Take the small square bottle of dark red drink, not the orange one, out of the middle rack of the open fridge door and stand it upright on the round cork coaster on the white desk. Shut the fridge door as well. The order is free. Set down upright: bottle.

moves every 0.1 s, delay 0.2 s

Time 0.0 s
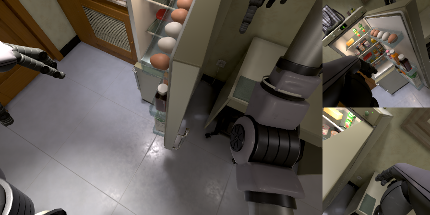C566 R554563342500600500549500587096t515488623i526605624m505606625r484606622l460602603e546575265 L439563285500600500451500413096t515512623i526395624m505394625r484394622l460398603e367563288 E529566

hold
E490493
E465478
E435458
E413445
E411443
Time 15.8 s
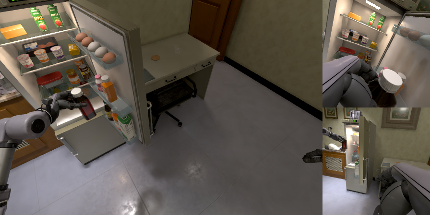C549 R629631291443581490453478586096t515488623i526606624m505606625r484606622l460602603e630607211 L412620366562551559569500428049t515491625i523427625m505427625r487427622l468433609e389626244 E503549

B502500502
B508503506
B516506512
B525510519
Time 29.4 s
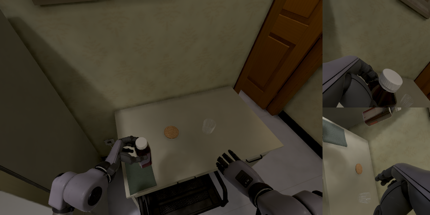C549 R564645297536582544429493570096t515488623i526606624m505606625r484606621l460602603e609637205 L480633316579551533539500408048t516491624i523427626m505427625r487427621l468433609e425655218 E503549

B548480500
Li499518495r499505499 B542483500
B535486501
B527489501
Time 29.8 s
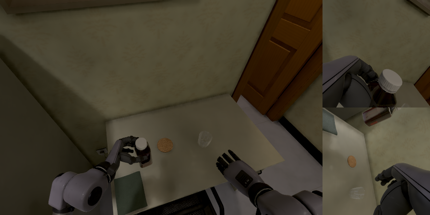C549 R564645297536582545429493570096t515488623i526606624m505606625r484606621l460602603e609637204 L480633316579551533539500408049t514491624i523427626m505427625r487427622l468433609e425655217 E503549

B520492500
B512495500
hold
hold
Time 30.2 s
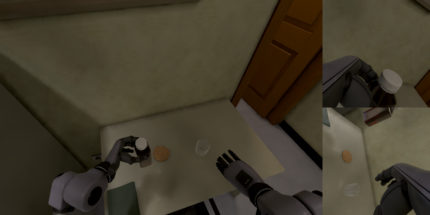C549 R564645297536582544429493570096t515488623i526606624m505606625r484606621l460602603e608637202 L480633316579551533539500408049t514491624i523428626m505427625r487427622l468433609e424655215 E503549

Lt505464492i499518495r499505499
R500502501 L500502501
R500508501e500509500 L500507501e500508501
R500516500e501517501 L500515500e499517501
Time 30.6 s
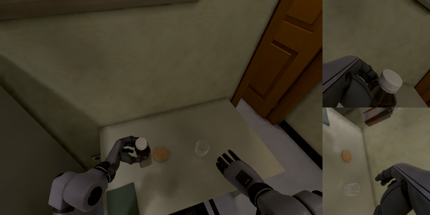C549 R564645297536582544429493570096t515488623i526606624m505606625r484606621l460602603e608637201 L480633316579551533539500408049t515491624i523427626m505427625r487427622l468433609e424655215 E503549

R500523499e500522500 L500522499e500522500
R500526500e498523497 L500526500e500522497
R500526500e498523497 L500525500e500521497
R500522500e499521499 L499522500e500521500
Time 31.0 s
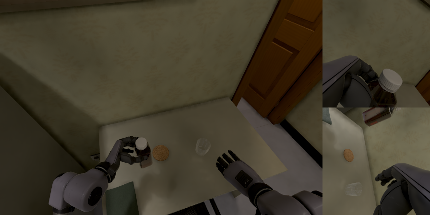C549 R564646297536582544429494570096t515488623i526606624m505606625r484606621l460602603e607639201 L480634316579551533539500408048t516491624i523427626m505427625r487427622l468433609e424656214 E503549

R500518501e501520501 L500518501e499520501
R500519501e500520501 L500518501e500520501
R500520500e500521501 L500520500e500521501
R500520500e501520501 L500520499e499521501
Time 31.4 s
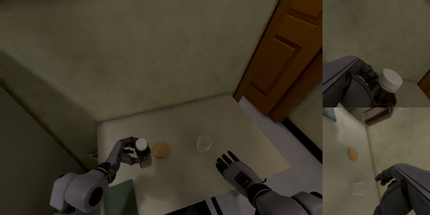C549 R564646297536582544429493570096t515488623i526606624m505606625r484606621l460602603e607639200 L480635316579551534539500408048t516491624i523427626m505427625r487427622l468433609e424656214 E503549

R500519500e501520501 L500519500t502464493r499505499e499521502
R500514501e502518504 L500513500e498519505
R500507501e502511504 L499506500e499512504
L499501501
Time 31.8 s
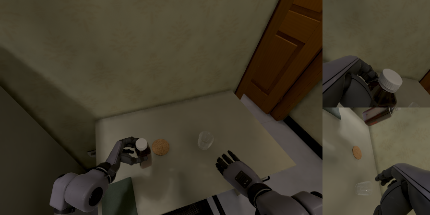C549 R564646297536582544429494570096t515488623i526606624m505606625r484606621l460602603e608638201 L480634316579551533539500408049t515491624i523427626m505427625r487427622l468433609e424656215 E503549

L500499501
hold
hold
R500501500 L502503506
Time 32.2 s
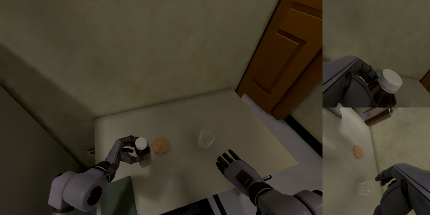C549 R564644297536582544429493570096t515488623i526606624m505606625r484606621l460602603e608637202 L480633316579551533539500408049t515491624i523428625m505427625r487427622l468433609e424655215 E503549

L505507513
L509511519
L510514523
L512518529t504464492i499518495r499505499
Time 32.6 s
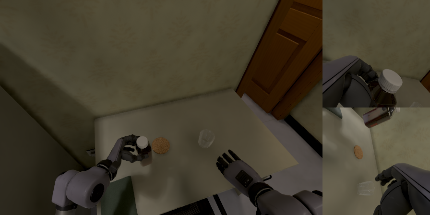C549 R564645297536582544429493570096t515488623i526606624m505606625r484606621l460602603e608637202 L481635320579551533539500408049t515491624i523428625m505427625r487427622l468433609e429655217 E503549

L514521534
L515522536
L515523538
L515522537t504464493r499504499
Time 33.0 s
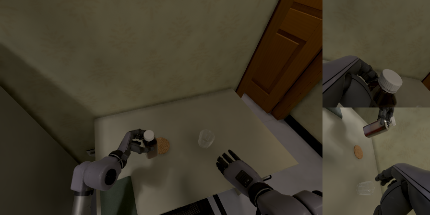C549 R564645297536582544429494570096t515488623i526606624m505606625r484606621l460602603e608637202 L487644333579551533539500408049t515491624i523428625m505427625r487427622l468433609e439655225 E503549

L515524536r499504499
L513528531
L509530523
L505530513
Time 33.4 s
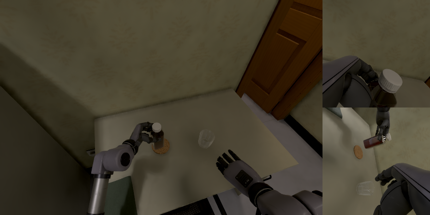C549 R564645297536582544429494570096t515488623i526606624m505606625r484606621l460602603e608637202 L494654349579551533538500408049t515491624i523427625m505427625r487427622l468433609e446651235 E503549

L501528507
L500522503
L499516501
L500509500
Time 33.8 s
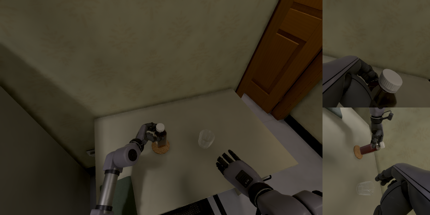C549 R564645297536582544429493570096t515488623i526606624m505606625r484606621l460602603e608637202 L496667354579551533538500408049t515491624i523427625m505427625r487427622l468433609e448650237 E503549

L500505500
L500502500
Li499518496r499504499
L499501500i499518495r499504499
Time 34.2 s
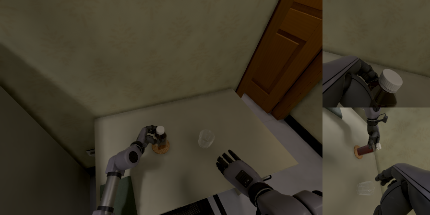C549 R564645297536582544429493570096t515488623i526606624m505606625r484606621l460602603e608637202 L496670354579551533539500408049t515491624i523427625m505427625r487427622l468433609e448650237 E503549

Li499518495r499504499
L500501500t502473496i500514497m500509497r499503500
Lt501490499i500505499m500503499r500501500
Lt499500500i500499500m500499500r500499500
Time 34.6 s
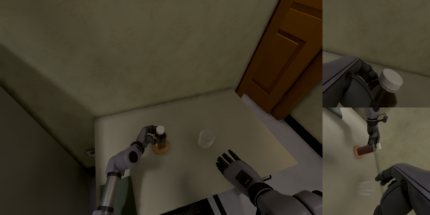C549 R564645297536582544429493570096t515488623i526606624m505606625r484606621l460602603e608637201 L496670354579551533539500408049t516491625i523427625m505427625r487427621l468433609e448650237 E503549

Lt500501500l500499500
Li500499500m500499500r500499500l500498500
Li500499500m500499500r500498500
Lt500502500i500497500m500497500r500497500l499496500
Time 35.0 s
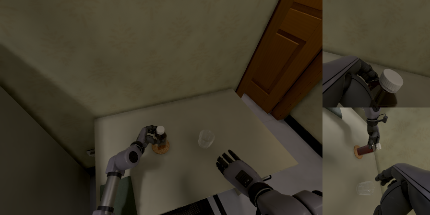C549 R564645297536582544429493570096t515488623i526606624m505606625r484606621l460602603e608637201 L496671354579551533539500408053t516494624i523426626m505426625r487426621l468433609e448650237 E503549

Lt499503500i501492500m500492500r499492500l498492500
Lt499504500i501489500m500489500r499489500l497486500
Lt499505500i501488500m500488500r499488500l497485500
L500500500i501491500m500491500r499490500l497488499
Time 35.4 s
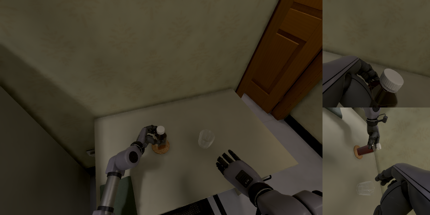C549 R564645297536582544429493570096t515488623i526606624m505606625r484606621l460602603e608637202 L496671354579551533539500408061t516496624i523420626m505420625r486421622l466426610e448650237 E503549

Lt500501500
L499500500t500499500
L496497498t500498500m500499500
L491494496
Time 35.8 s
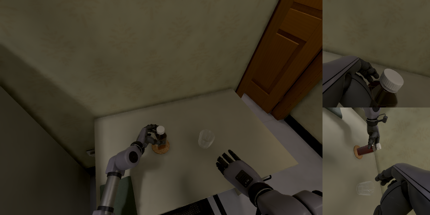C549 R564645297536582544429493570096t515488623i526606624m505606625r484606621l460602603e608637202 L496671354579551533539500408075t515500624i524409626m505409625r485409622l463412609e448650237 E503549

L484490493
L479486491
L476479490
L474474489
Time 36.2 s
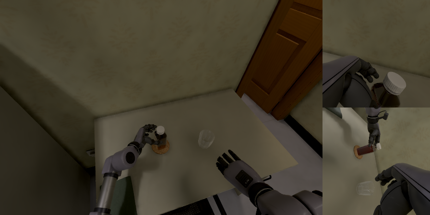C549 R564645297536582544429493570096t515488623i526606624m505606625r484606621l460602603e608637201 L491668352579551533539500408074t515498624i524409626m505409625r485409622l463411609e443651234 E503549

L476468490
L478464491
L482465492
L484467493
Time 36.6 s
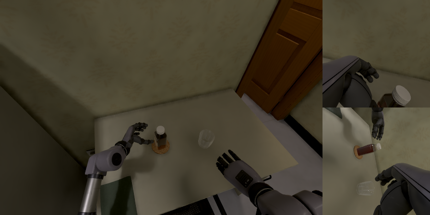C549 R564645297536582544429493570096t515488623i526606624m505606625r484606621l460602603e608637202 L480655347579551534539500408074t515498624i524409626m505409625r485409622l463411609e433652232 E503549

L487473495
L490480496
L495489498
L499496499
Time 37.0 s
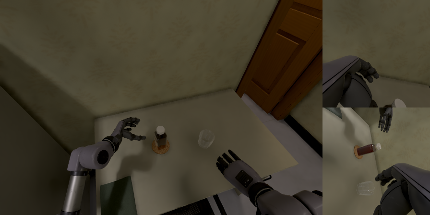C549 R564645297536582544429493570096t515488623i526606624m505606625r484606621l460602603e608637201 L474643345579551534539500408074t515498624i524409626m505409625r485409622l463411609e425650233 E503549

hold
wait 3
L500500501
L500501501
hold
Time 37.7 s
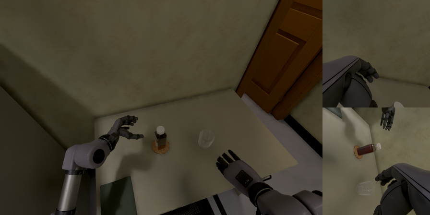C549 R564645297536582544429493570096t515488623i526606624m505606625r484606621l460602603e608637202 L473641344579551533539500408074t515498624i524409626m505409625r485409622l463411609e424650234 E503549

L500500500
hold
hold
hold
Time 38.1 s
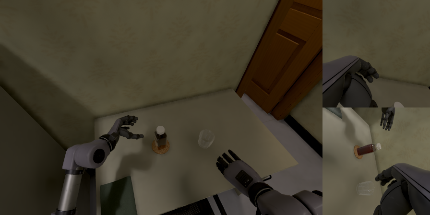C549 R564645297536582544429493570096t515488623i526606624m505606625r484606621l460602603e608637202 L473641344579551533539500408074t515498624i524409626m505409625r485409622l463411609e424650234 E503549

hold
hold
hold
hold
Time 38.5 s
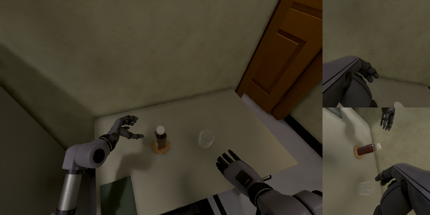C549 R564645297536582544429493570096t515488623i526606624m505606625r484606621l460602603e608637202 L473641344579551533539500408074t515498624i524409626m505409625r485409622l463411609e424650234 E503549

done
